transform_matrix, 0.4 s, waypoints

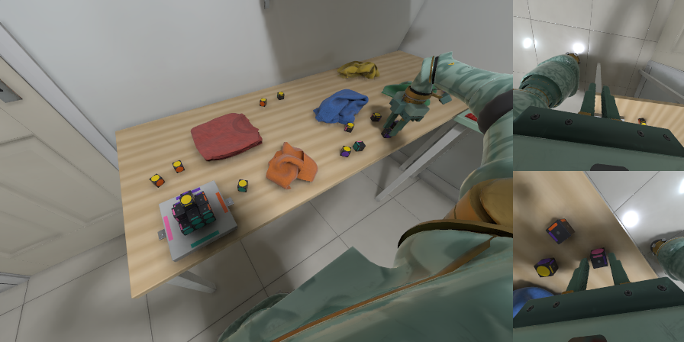R 405 -744 33, 1 -1 -100, -88 47 -1, 36. L 373 311 183, -1 0 -100, 100 -8 -1, 12. Base. Head -30 52. Camera 203 -38 450, 53 -31 -79, -50 -87 0
right matrix: -0.471 -0.882 0.006 0.405 -0.882 0.471 -0.006 -0.744 0.002 -0.008 -1.000 0.033; gripper: 0.036
left matrix: 0.080 0.997 -0.009 0.373 0.997 -0.080 0.002 0.311 0.001 -0.009 -1.000 0.183; gripper: 0.012
base: 0.000 0.000 0.000
head: -0.522 0.909

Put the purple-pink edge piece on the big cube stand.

right matrix: -0.462 -0.887 0.003 0.405 -0.887 0.462 -0.006 -0.744 0.004 -0.006 -1.000 0.031; gripper: 0.000
left matrix: 0.081 0.997 -0.006 0.373 0.997 -0.081 -0.004 0.312 -0.004 -0.005 -1.000 0.182
base: 0.000 0.000 0.001
